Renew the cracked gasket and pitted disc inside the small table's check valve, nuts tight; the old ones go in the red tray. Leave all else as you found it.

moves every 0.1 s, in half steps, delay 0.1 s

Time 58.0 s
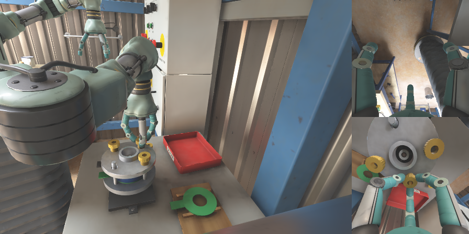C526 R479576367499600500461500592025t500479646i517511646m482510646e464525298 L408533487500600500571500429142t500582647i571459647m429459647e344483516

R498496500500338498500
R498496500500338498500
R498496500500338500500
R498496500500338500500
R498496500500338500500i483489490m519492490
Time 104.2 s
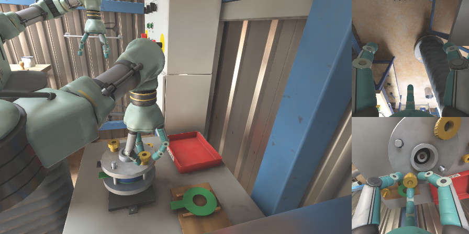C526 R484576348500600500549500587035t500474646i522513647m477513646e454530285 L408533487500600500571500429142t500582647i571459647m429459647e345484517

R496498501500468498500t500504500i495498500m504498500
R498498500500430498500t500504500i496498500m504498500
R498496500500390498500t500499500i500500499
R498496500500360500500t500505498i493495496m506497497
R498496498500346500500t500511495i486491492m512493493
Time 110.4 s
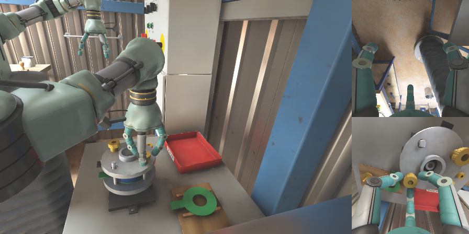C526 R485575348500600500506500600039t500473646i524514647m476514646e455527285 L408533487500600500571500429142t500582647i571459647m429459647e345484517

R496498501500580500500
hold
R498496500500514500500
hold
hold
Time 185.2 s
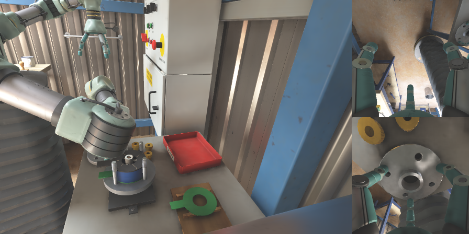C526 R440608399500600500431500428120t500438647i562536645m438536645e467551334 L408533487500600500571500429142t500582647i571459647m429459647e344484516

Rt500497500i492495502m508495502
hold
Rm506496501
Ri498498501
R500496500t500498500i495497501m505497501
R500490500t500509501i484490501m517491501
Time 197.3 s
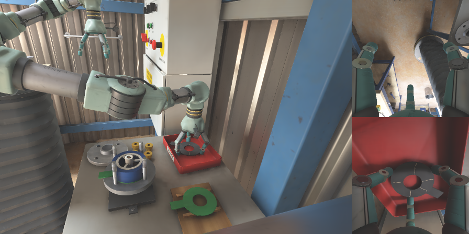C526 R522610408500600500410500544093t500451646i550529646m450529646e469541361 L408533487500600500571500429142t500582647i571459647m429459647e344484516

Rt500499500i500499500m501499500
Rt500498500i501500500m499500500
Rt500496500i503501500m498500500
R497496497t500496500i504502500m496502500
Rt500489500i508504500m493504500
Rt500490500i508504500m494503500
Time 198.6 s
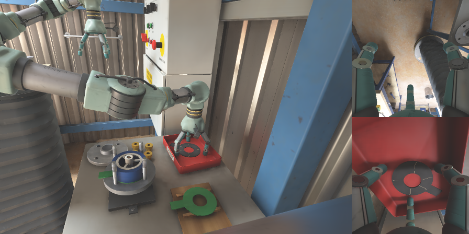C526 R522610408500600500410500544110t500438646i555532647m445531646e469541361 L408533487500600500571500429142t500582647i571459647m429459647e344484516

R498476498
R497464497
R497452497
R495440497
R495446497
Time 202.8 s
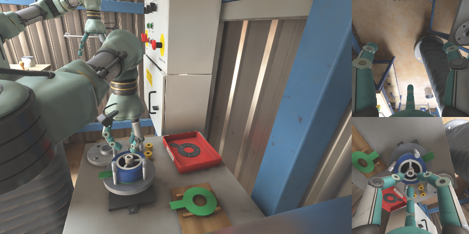C526 R472572355500600500428500569032t500476647i521512646m479512646e456525287 L408533487500600500571500429142t500582647i571459647m429459647e344484516

R498540500
R496544501
R496544501
R496540501
R496528499
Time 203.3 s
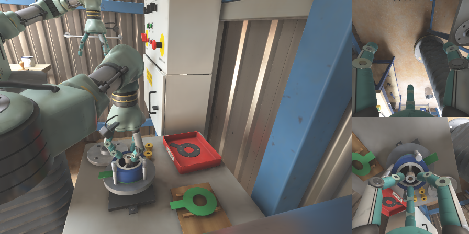C526 R472581355500600500428500569032t500476647i521512646m479512646e456528287 L408533487500600500571500429142t500582647i571459647m429459647e344484516

hold
hold
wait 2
Rt500506500i496498500m504498500
hold
Rt500506500i496498500m504498500
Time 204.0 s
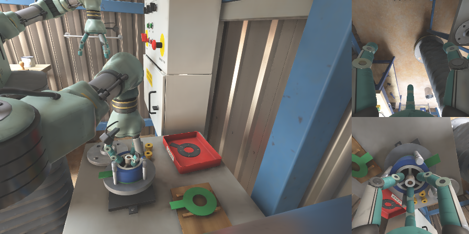C526 R472584355500600500428500569030t500477647i520512646m480512646e455529286 L408533487500600500571500429142t500582647i571459647m429459647e344484516

Rt500504500i496497500m504498500
Ri496497500m504498500
Rt500504498i496497498m504498498
Rt500510495i489494494m511493494
R498498500t500515492i483491489m517490489
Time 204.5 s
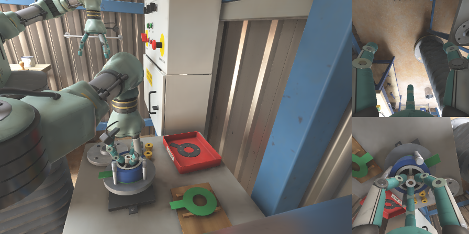C526 R472584355500600500428500569019t500483647i516509647m484509647e455529286 L408533487500600500571500429142t500582647i571459647m429459647e344484516

R498494500i483491490
R498488500m517490489
R498482500t500514493i483491490m518490489
R498476500
R498476500
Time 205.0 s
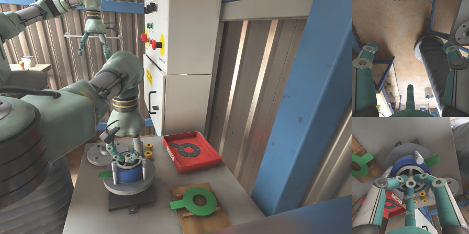C526 R472583355500600500428500569016t500485646i514508645m485508645e455529286 L408533487500600500571500429142t500582647i571459647m429459647e344484516

hold
hold
hold
hold
R496490501
R496482501
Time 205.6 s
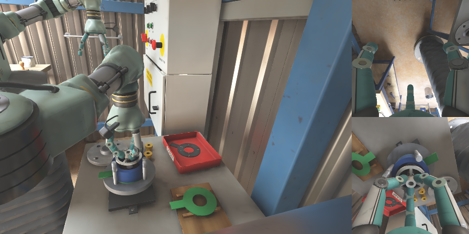C526 R472580355500600500428500569016t500485646i514508645m485508645e456528287 L408533487500600500571500429142t500582647i571459647m429459647e344484516

R496470501
R498462498
R498452498
R500448498
R506448489
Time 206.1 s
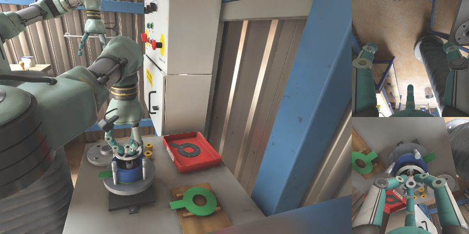C526 R472575355500600500428500569016t500485646i514508645m485508645e456526287 L408533487500600500571500429142t500582647i571459647m429459647e344484516

R515456476
R535472452
R552488427
R565500410
R569510401
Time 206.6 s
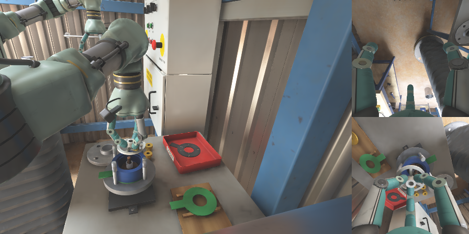C526 R477567349500600500428500569016t500485646i514508645m485508645e454521283 L408533487500600500571500429142t500582647i571459647m429459647e344484516

R568530406
R561554415
R550580430i482492490m518491490
R541596442
R531606452
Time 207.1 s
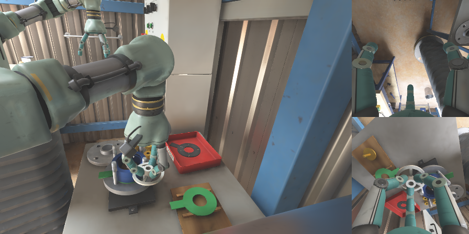C526 R490575330500600500428499569016t500485646i514508645m485508645e447519275 L408533487500600500571500429142t500582647i571459647m429459647e344484516

R524606460
R516596472
R510582481
R504570491
R500562498
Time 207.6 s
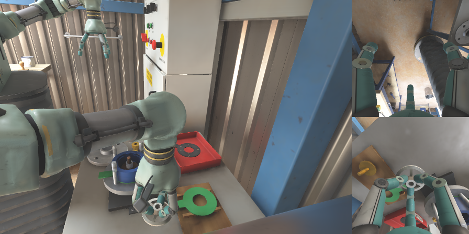C526 R496596323500600500428500569016t500485646i514508645m485509646e446523275 L408533487500600500571500429142t500582647i571459647m429459647e344484516

R498556500
R496552501
R496546501
R498536500
hold
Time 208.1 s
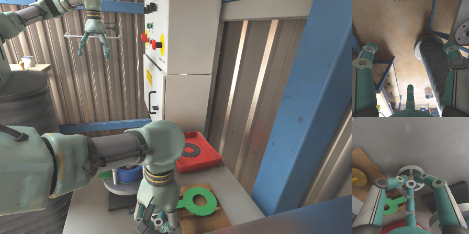C526 R496608322500600500428500569016t500485646i514508645m485509646e447527276 L408533487500600500571500429142t500582647i571459647m429459647e344484516

R498508498
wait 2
R496498501
Rm519491489
Rt500507497i491496495m510495495
Rt500499500i499500500m500499500
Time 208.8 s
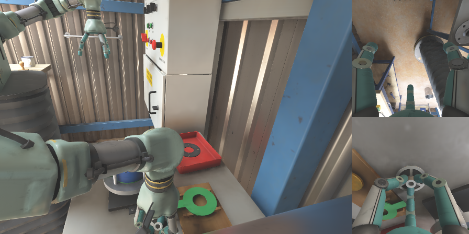C526 R496611322500600500428500569016t500485646i514508645m485509645e447528277 L408533487500600500571500429142t500582647i571459647m429459647e344484516

R498498500t500498500i501501500m499500500
Rt500497500i502501500m498501500
Rt500497500i503502500m497502500
hold
Rt500497500
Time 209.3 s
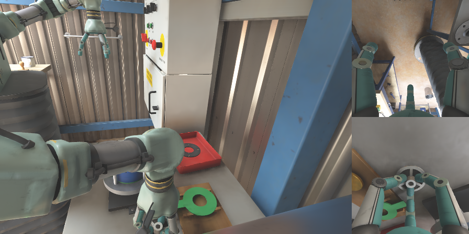C526 R496611322500600500428500569023t500481646i517510646m482510646e447529277 L408533487500600500571500429142t500582647i571459647m429459647e344484516

Rt500497500
Ri501500500
Ri501500501
R498492500t500499501m499501501
R498486500i501501501
R498474500
R498464500
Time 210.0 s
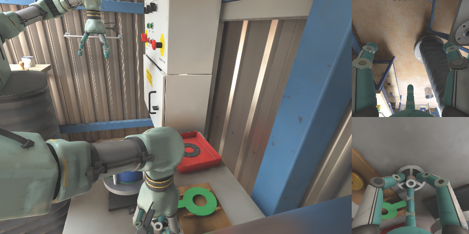C526 R496610322500600500428500569029t500477647i519511647m480512647e447528277 L408533487500600500571500429142t500582647i571459647m429459647e344484516

R498452500
R496442501
R495432503500490500500
R491422508500470500500
R486414513500440500500
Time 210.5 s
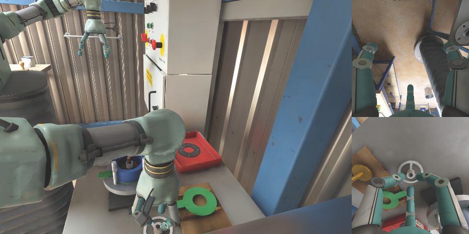C526 R496600323500600500426500567029t500477647i519512647m480512647e446525275 L408533487500600500571500429142t500582647i571459647m429459647e344484516

R482408520500408500500
R475406528500384500500
R473406535500370500500
R468408540500366500500
R463414545500364500500
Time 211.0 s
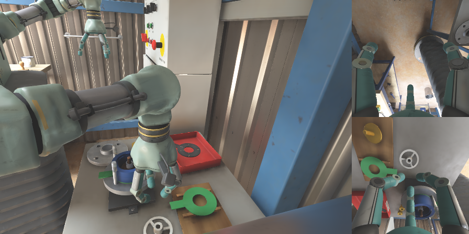C526 R493582327500600500400500505029t500477647i519512647m480512647e446520274 L408533487500600500571500429142t500582647i571459647m429459647e344484516

R458426552500362500500
R451442560500362500500
R445462569498362500500
R441478576498362500500
R439492579500364500500
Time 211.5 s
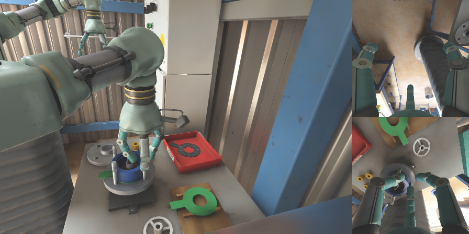C526 R484570339500600500438500422029t500477647i519512647m480512647e449519277 L408533487500600500571500429142t500582647i571459647m429459647e344484516

R439500577500366500500e538502545
R445508567500380500500e534504542
R456512554500402500500
R469512535500432502500
R482510520500462502500
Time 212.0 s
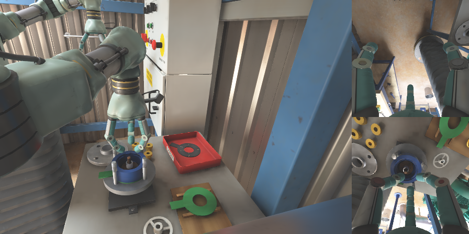C526 R474571353501600500516500401029t500477647i519512647m480512647e455520285 L408533487500600500571500429142t500582647i571459647m429459647e344484516

hold
hold
hold
hold
R498508500
R496520501
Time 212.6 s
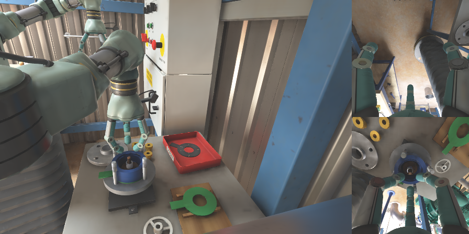C526 R472573355500600500528500404029t500477647i519512647m480512647e457521286 L408533487500600500571500429142t500582647i571459647m429459647e344484516

R496530501
R496534499
R498536498
R498534498
R498534500
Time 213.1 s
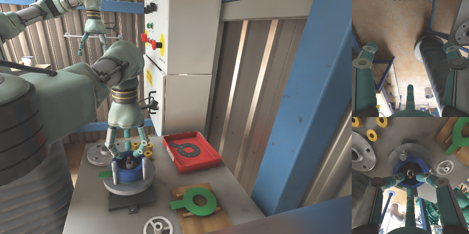C526 R472578355500600500527500404029t500477647i519512647m480512647e456523286 L408533487500600500571500429142t500582647i571459647m429459647e344484516

R498530500
R496520501
hold
hold
hold
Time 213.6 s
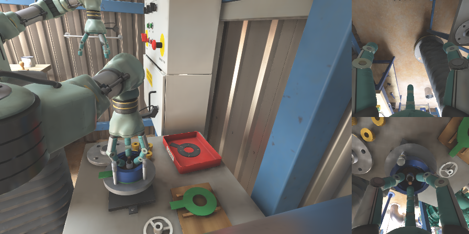C526 R472584355500600500527500404029t500477647i519512647m480512647e456525286 L408533487500600500571500429142t500582647i571459647m429459647e344484516

R498498498
hold
Rt500509500i492495500m508495500
R498498500t500503499i497498499m503498499
Rt500510496i488492494m512493494
Rt500506500i495497500m505497500
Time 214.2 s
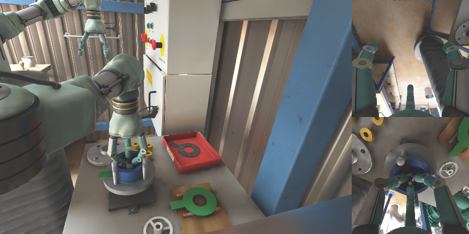C526 R472584355500600500527500404019t500482647i515509646m485509646e456525286 L408533487500600500571500429142t500582647i571459647m429459647e344484516

Rt500503501i498499501m502499501
Rt500501502i504503503m500500503
Rt500503498i497498498m503498498
Rt500512494i485491491m515492491
Rt500519489i476486484m523487484
Rt500516491i480488487m519489487
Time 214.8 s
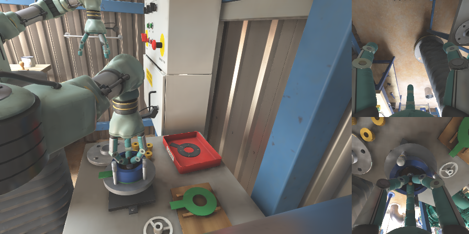C526 R472585355500600500527500404006t500489645i510506645m491505645e456525286 L408533487500600500571500429142t500582647i571459647m429459647e344484516

Rt500516491i480489487m519489487
R498494500i480489486
R498490500
R498486500t500515491
R498480500
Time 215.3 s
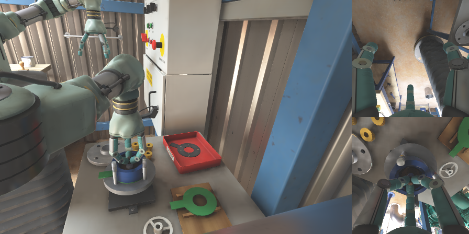C526 R472584355500600500527500404004t500490645i509506645m491505645e456525286 L408533487500600500571500429142t500582647i571459647m429459647e344484516

R496476499
R496478499
R498482500
R498490500
hold
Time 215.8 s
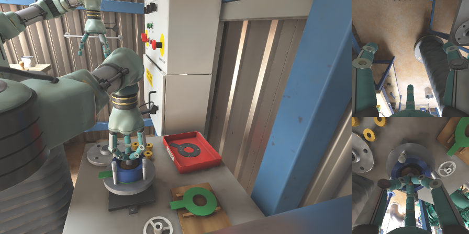C526 R472581355500600500527500404004t500490645i509506645m491505645e456524286 L408533487500600500571500429142t500582647i571459647m429459647e344484516

hold
R498490500
R498482500
R498468500
R496458501
R496448499
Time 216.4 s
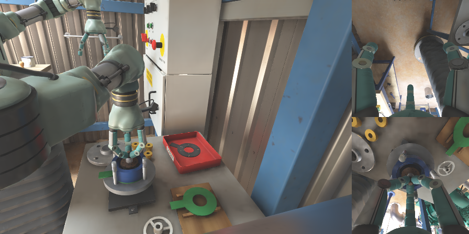C526 R472579355500600500527500404004t500490645i509506645m491505645e456523286 L408533487500600500571500429142t500582647i571459647m429459647e344484516

R496442499
R498436500
R500436502
R513444512
R532454526
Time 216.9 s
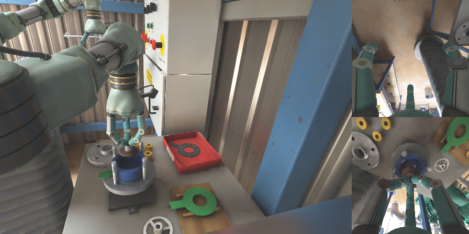C526 R472568355500600500527500404004t500490645i509506645m491505645e457519287 L408533487500600500571500429142t500582647i571459647m429459647e344484516

R561472546
R586492565
R600516577
R605538578
R600558575
